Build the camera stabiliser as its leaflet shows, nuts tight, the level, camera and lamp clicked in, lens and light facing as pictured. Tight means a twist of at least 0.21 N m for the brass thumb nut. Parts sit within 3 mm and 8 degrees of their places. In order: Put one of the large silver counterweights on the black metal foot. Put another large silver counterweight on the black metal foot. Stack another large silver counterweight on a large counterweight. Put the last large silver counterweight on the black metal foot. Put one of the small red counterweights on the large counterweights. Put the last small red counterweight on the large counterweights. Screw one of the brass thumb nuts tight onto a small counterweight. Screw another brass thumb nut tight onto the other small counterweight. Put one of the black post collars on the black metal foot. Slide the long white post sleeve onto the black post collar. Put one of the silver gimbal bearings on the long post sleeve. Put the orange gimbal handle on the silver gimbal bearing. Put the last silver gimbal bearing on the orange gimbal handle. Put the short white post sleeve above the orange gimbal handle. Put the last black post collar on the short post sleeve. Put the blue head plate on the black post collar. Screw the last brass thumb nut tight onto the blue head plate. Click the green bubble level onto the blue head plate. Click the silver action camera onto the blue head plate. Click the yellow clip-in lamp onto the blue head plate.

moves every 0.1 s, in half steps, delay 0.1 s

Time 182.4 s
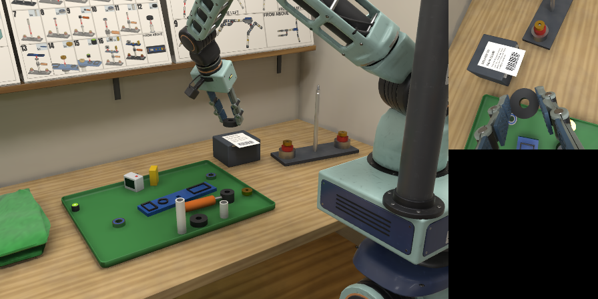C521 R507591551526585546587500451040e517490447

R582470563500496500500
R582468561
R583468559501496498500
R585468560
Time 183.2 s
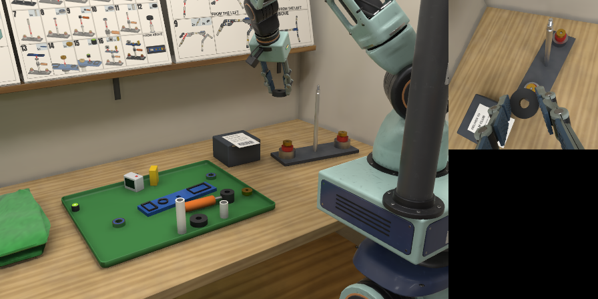C521 R544577577523585548590500456040e535478467

R588470557500496500500e543488544
R586472554500496500500e542490541
R577476550502496499500
R565484540
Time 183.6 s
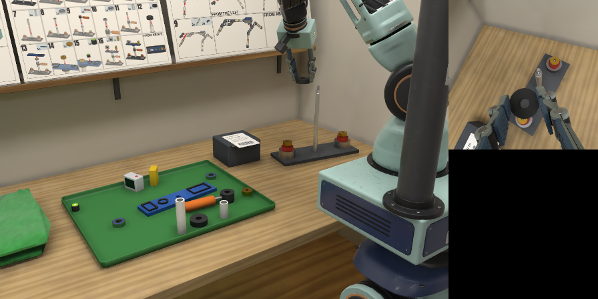C521 R563571589522585548591500458040e545475477

R546492528502498501500
R530496519500498500500
R514500510
hold
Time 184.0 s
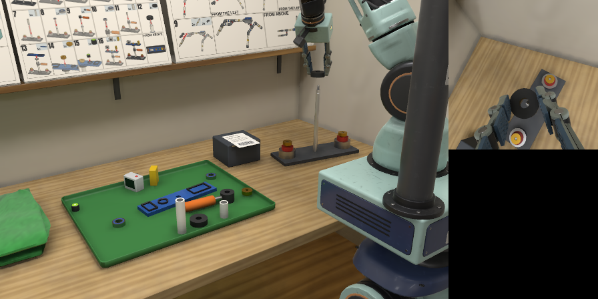C521 R572570595522585548591500459040e549475481

hold
hold
R501514498
R501528498
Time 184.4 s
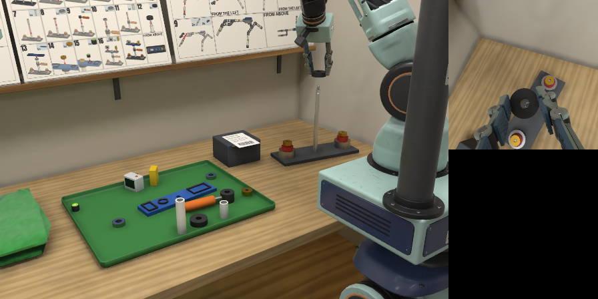C521 R572570595522585548591500459040e549475481

R500530500
R500524500
R502522499
R502520499
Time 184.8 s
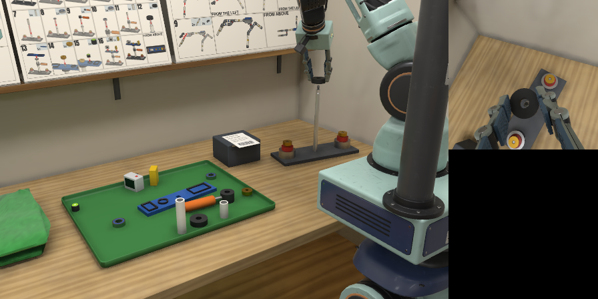C521 R572576595522585548591500459040e548477483

R500518500
R498516499
R500516500
R500514500
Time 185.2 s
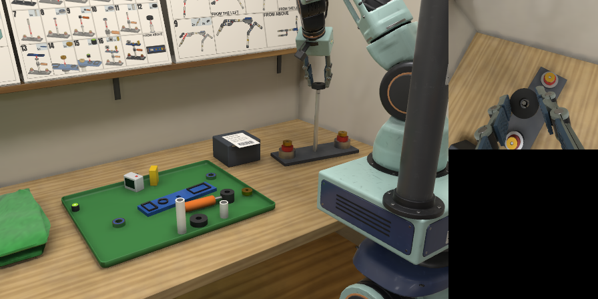C521 R572580595522585548591500460040e547478485

R500508500
hold
hold
R500520500
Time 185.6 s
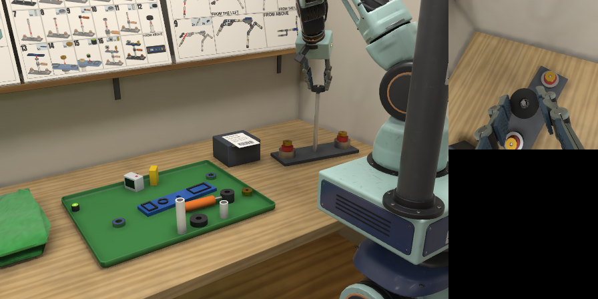C521 R572581595522585548591500459040e547479485

R500542500
R500560500
R500564500
R500570500
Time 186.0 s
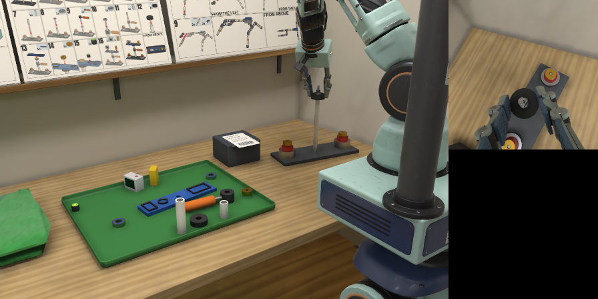C521 R572591595522585548591500459040e545483490

R500570500
R501570498
R501570498
R500570500
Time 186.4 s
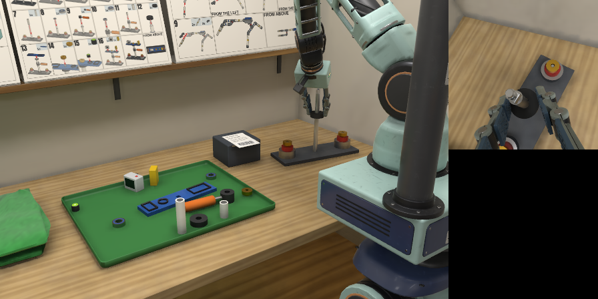C521 R572607595522585548591500459040e543490498

R500570500
R500568500
R500568500
R501560498
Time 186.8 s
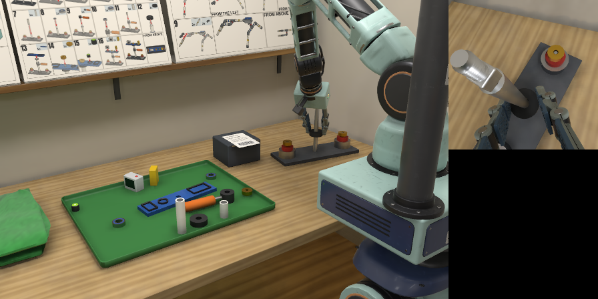C521 R572622595522585548591500459040e542498506

R501550498
R501534498
R500522500
hold
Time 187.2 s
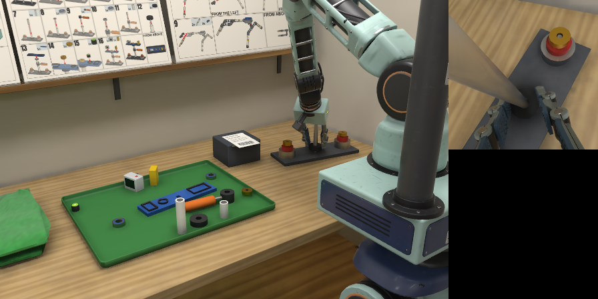C521 R572632595521585549592500460040e542503510

hold
R500500500
hold
R500500500500500500516
hold
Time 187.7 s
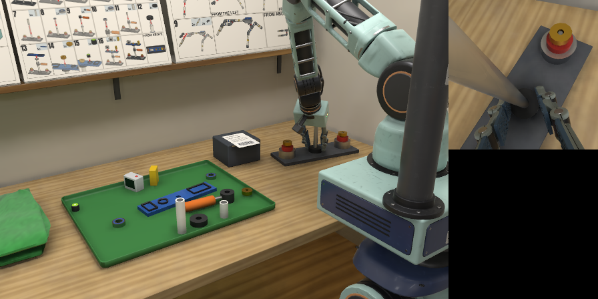C521 R572633595521585548591500460040e542503510

hold
R500500500
R499498498
R494488484
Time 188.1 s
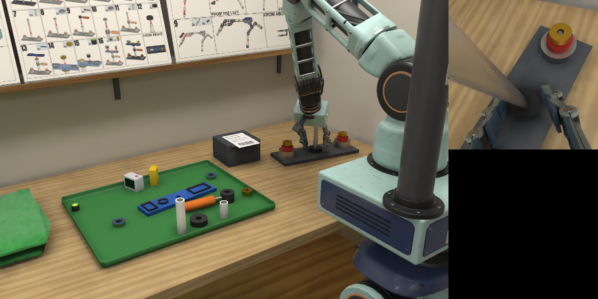C521 R572633595521585548591500460056e542503510

R487474467
R477454450
R471438444
R461434449500498500500
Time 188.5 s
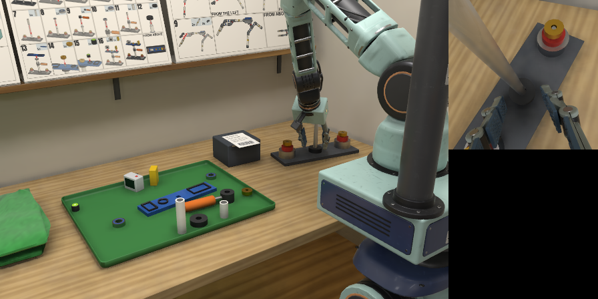C521 R568625587521585549592500460056e538494499

R448438458500496500500
R433448460499494498500
R420462454499494498500
R411472447498494499500
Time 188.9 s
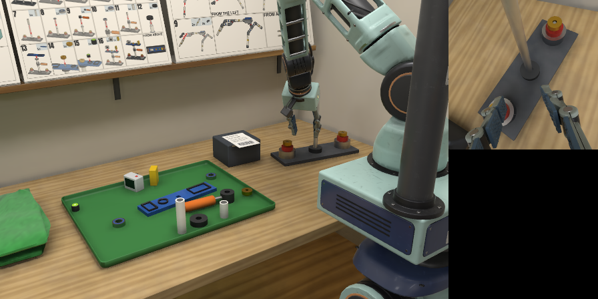C521 R556613577519585549593500463056e531488482

R412480443496492501479
R416486438491492502500
R419492435487492502500
R418494430486492504500
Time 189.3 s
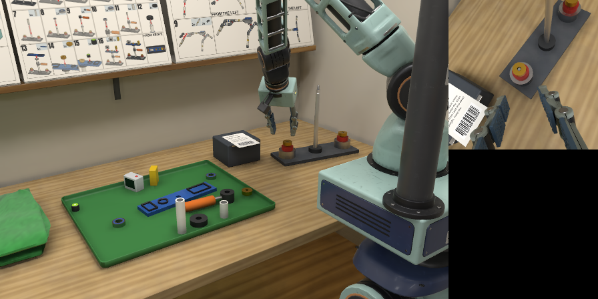C521 R537609564516587547595500469037e525486467

R421496427486494506500
R426498424484494504500
R428498425484492504500
R427498421484492504500
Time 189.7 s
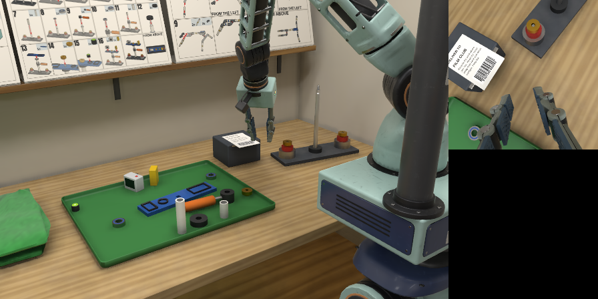C521 R520608548511592538596500474035e525483457

R432498418484492504500
R433498416484492504500
R435498415486492504500
R440500414486494504500
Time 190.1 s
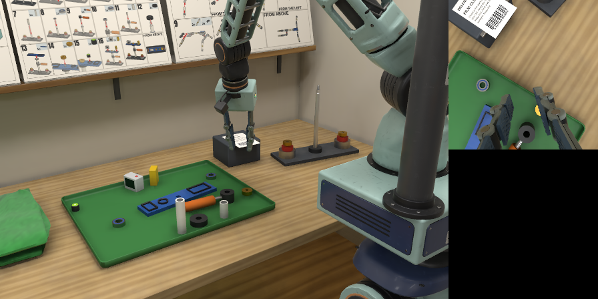C521 R505607530506596528598500479035e527481449

R442500414485494502500
R440498412485492502500e502498471
R441498410485492502500e502498473
R443502408485492502500e502500478
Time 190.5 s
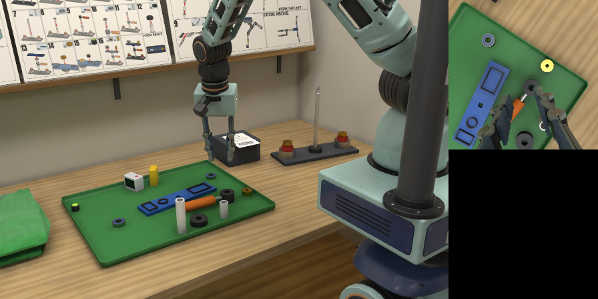C521 R492607511503598519599500485035e528480443

R443504410484492504500e501502482
R445506409484492504500
R447506412485494502500
R454512422485494500500
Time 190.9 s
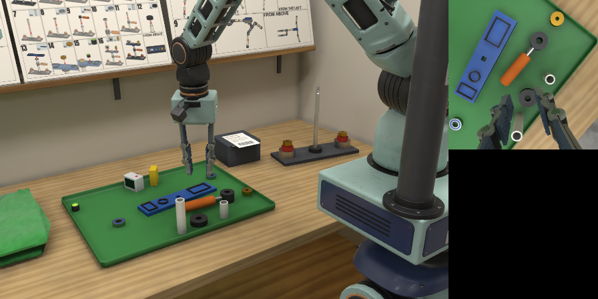C521 R480607491501600508600500490035e527481438

R462516437487494500500
R477518458491496502500
R488518476
R495512490
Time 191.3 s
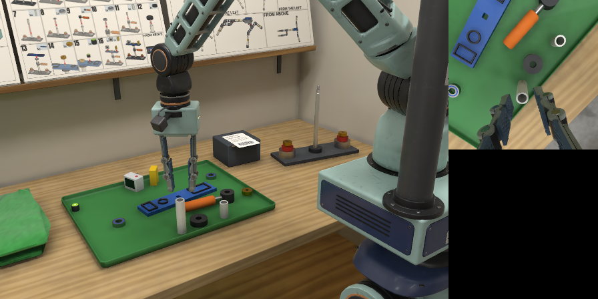C521 R473611479501600501600500494035e524484437

hold
hold
hold
R500514500
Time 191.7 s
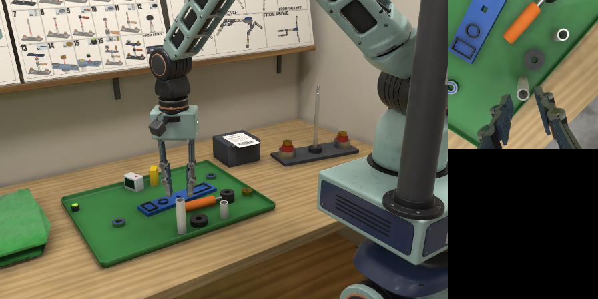C521 R472612479500600500600500494035e524484437

R500526500
R500528500
R500520500
R501510502
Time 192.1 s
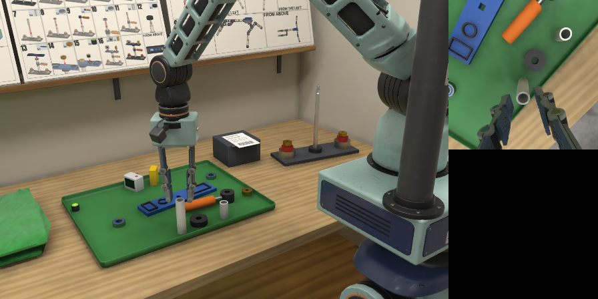C521 R472617479500600500600500494035e522487438

hold
R500500500
R501500498500500500481
hold
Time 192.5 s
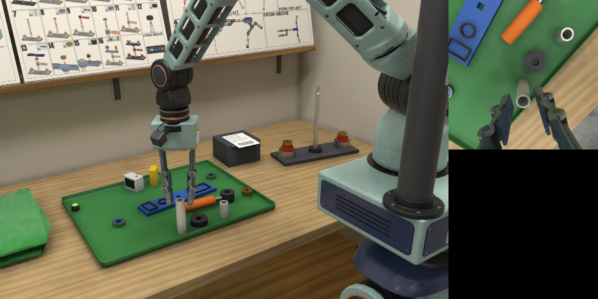C521 R472617479500600500600500494035e521487438

R500500500
hold
hold
hold
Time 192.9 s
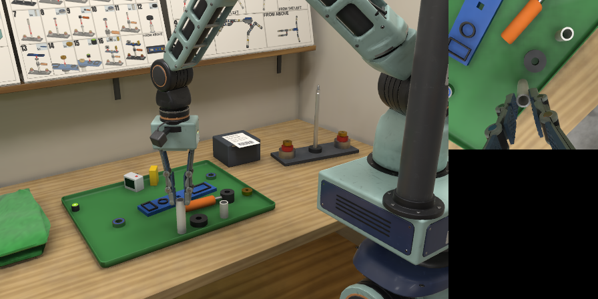C521 R472617479500600500600500494021e521487438

R501482502500498500490
R504464507500498500490
R514450529500496500490
R527444552500492500500
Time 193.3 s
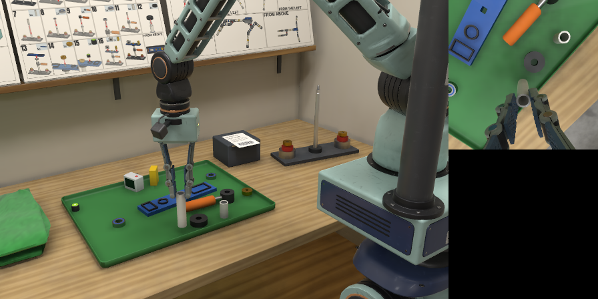C521 R474611481500600501600500496020e525483439

R539444572498492499500
R549446583498492499500e531474536
R553452584500490500500
R555456583501490498500
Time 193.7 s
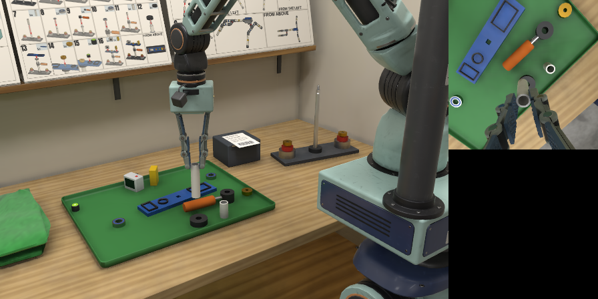C521 R484599498499600500600501503020e533477447

R557460583501492498500
R559460584501492498500
R561462582500492500500
R561462582502492501500
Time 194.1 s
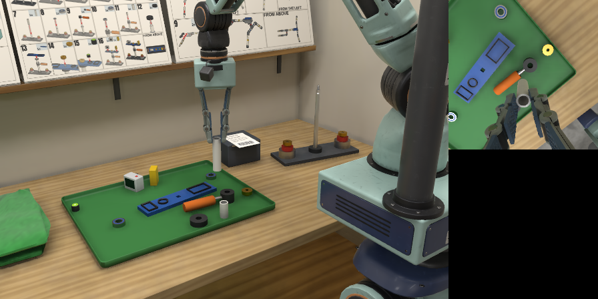C521 R497590516500600499600500509020e539473455

R564464581502492499500
R566464580501492498500e516496530
R568464580500492500500e514498531
R566462580500492500500
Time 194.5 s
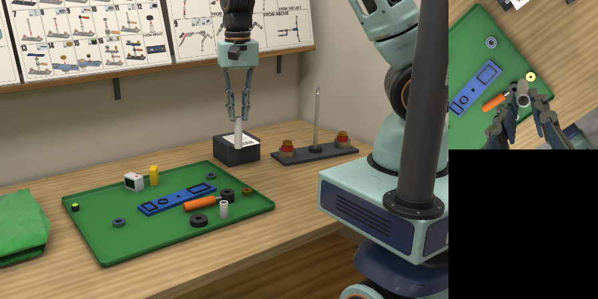C521 R511582533500600500599501515020e544472463

R567464578501494498500
R567464576501494498500
R569464576502492501500
R569466576502492501500
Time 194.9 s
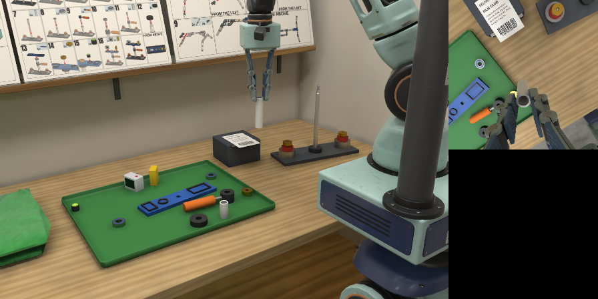C521 R526574550499600500598501521020e547472471

R571464577501492498500
R570464575501492498500
R570464575502494501500
R569466576502494501500e508522552
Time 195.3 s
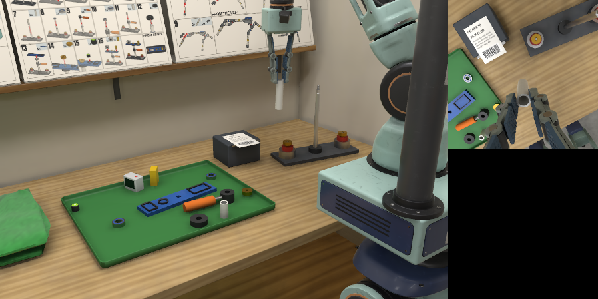C521 R542566567500600500597500526020e551475482

R569466578501492498500
R569466578501492498500
R569466578502494501500
R567468578502494501500
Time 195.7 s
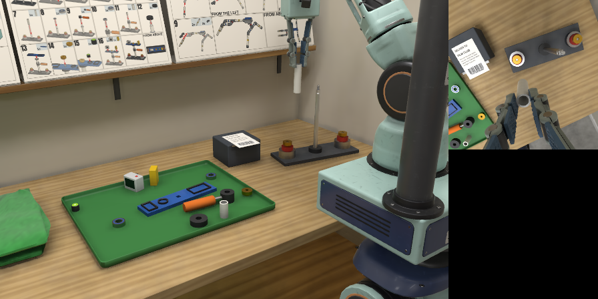C521 R557558583500600500595500531020e554482496

R560474572502492501500
R549482560502494501500
R535488544502496501500
R523496528
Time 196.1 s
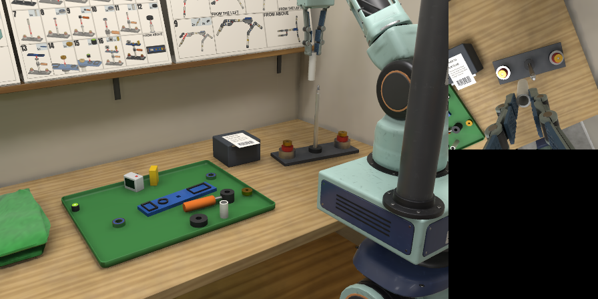C521 R569554596500600500593500536020e562490509

R511500514
hold
hold
hold
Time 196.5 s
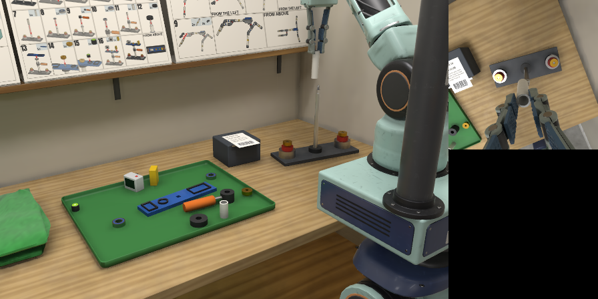C521 R570554598500600500593500536020e563491511

hold
R509506492501500498500
R517514486
R514518487501500498500
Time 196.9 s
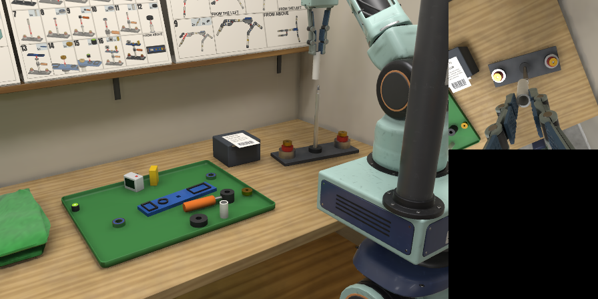C521 R571555596500600501593499536020e562490509

R508520494
R502522499
R500520500
R500518500
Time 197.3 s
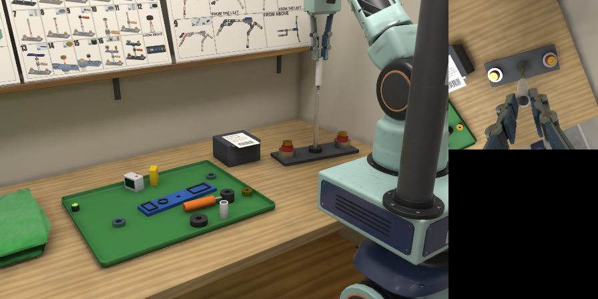C521 R573560596501600500593499536020e562489508

R500516500
R500516500
R500514500
R500508500
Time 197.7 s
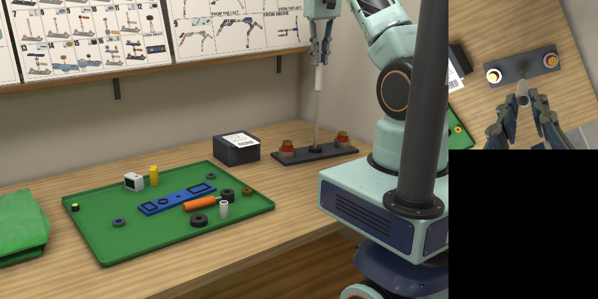C521 R573563596501600500593499536020e561490508

hold
R500500500
hold
R500504500
R500522500e489504501
R500544500e486508504
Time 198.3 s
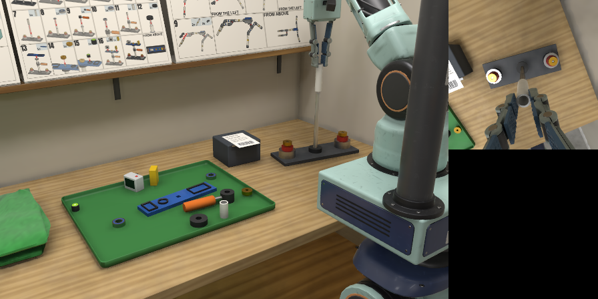C521 R573564596501600501593499536020e560490508

R500564500e488512505
R500572500e490514507
R500576500e489516509
R500576500e490518512
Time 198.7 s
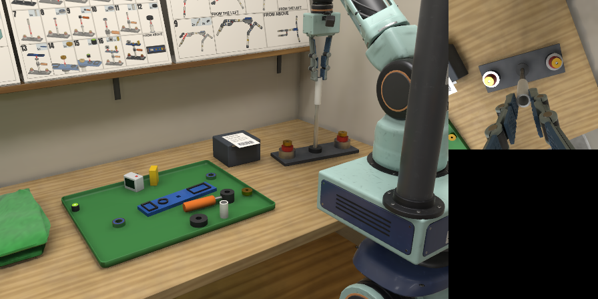C521 R573578596501600500593499536020e558493511

R500576500e490520512
R501576498
R500576500
R500574500
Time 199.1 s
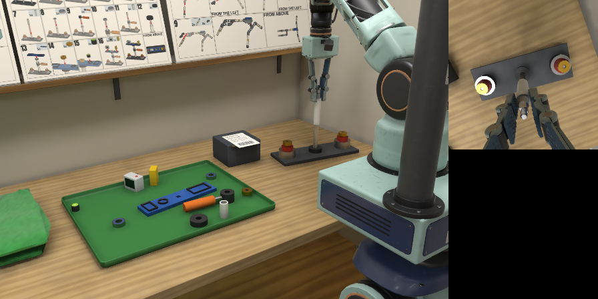C521 R573595596501600500593499536020e556498514

R500566500
R500556500
R500540500
R500524500
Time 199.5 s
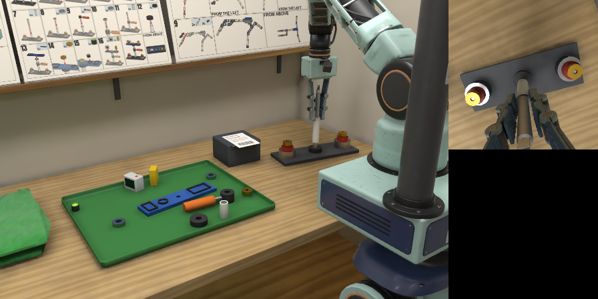C521 R573609596501600500593499536020e556503517

R500512500
hold
hold
R501500498500500500513
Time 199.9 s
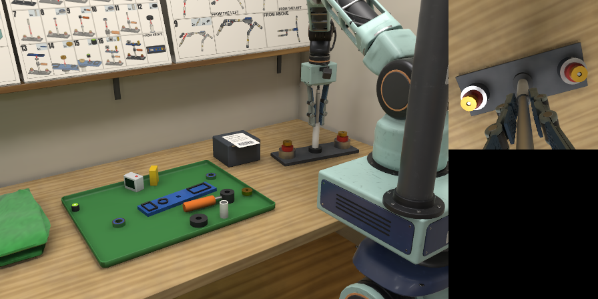C521 R572611596501600501593499536020e556504518

hold
R500500500
hold
R500496500
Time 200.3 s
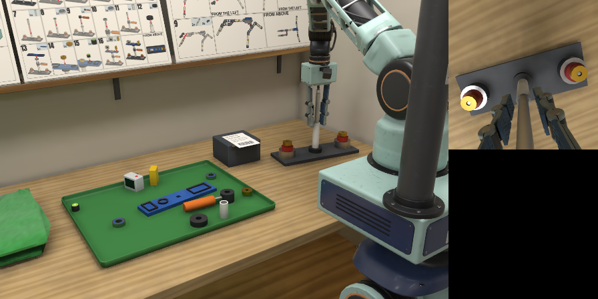C521 R572611596501600501593499536034e556504518

R500478500
R500456500
R500428500
R500408500e501468475
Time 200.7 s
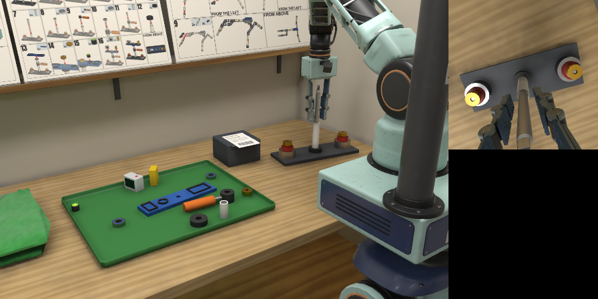C521 R573602596501600501593499536034e557499515

R500398500
R498396501
R500406500
R499424498
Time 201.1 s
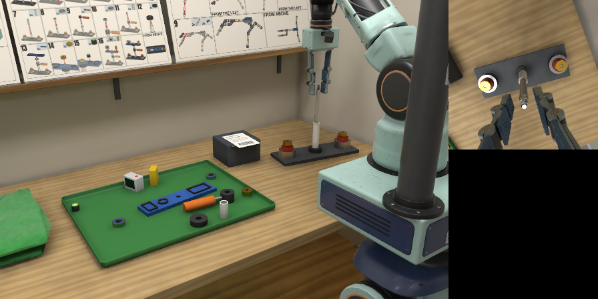C521 R572580596501600501593499536034e558493510

R485444494
R471464485500498500500
R446484470500496500500
R427502456498494499500
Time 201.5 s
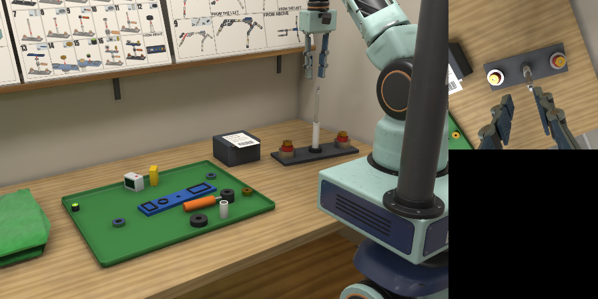C521 R566572592501600501593499537034e557488505

R419518449e458482457
R418530447500496500513e458484457
R416536444500494500500e463486456
R419540443500494500500e468490461
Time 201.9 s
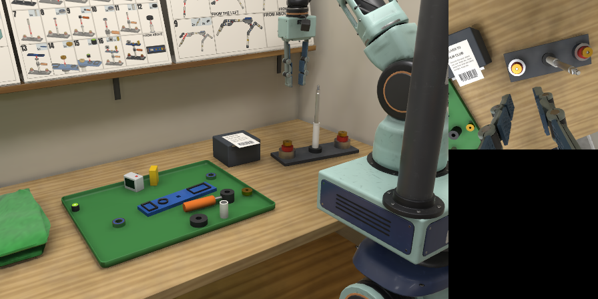C521 R548577581501600501591498541040e548484495

R420542445499496502500e468494466
R420546445498496501500
R421546448498494499500
R421548450500494500500
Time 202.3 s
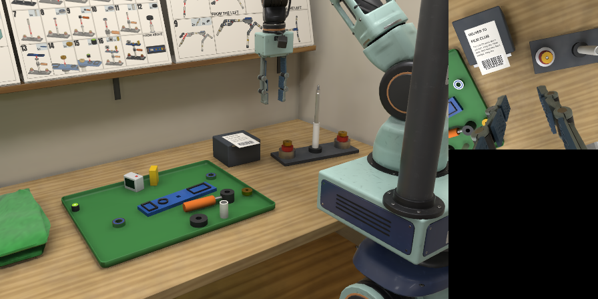C521 R530587569501600501590499544047e541484488

R420550452499496502500
R418554453499496502500
R422556461500494500500
R419558464
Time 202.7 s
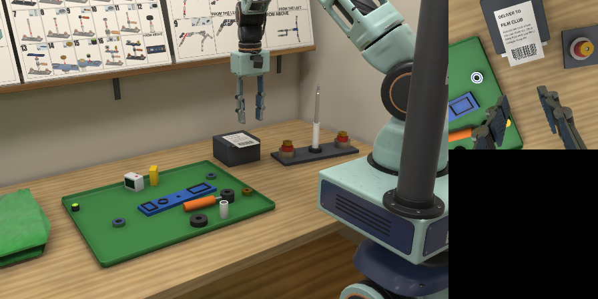C521 R513599559501600501588499548047e533487485

R419562472499496502500e455540497
R423566478499494502500e454546501
R430572484
R435576487499496502500
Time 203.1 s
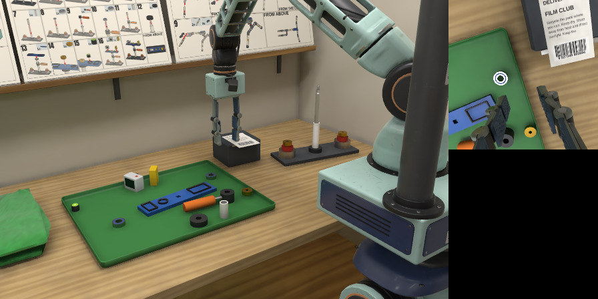C521 R496613554501600500586499550047e523497485

R450574492
R468570497499498502500
R485550500
R494534500
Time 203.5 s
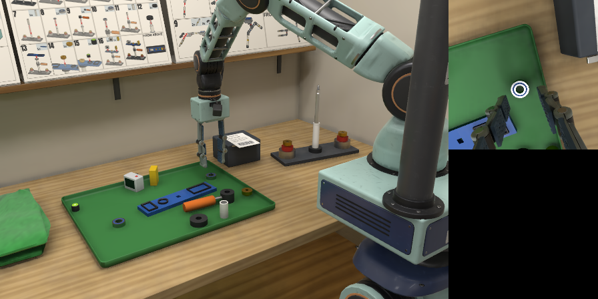C521 R488628553501600499585500552047e518508488

R498516499
hold
hold
R498512499
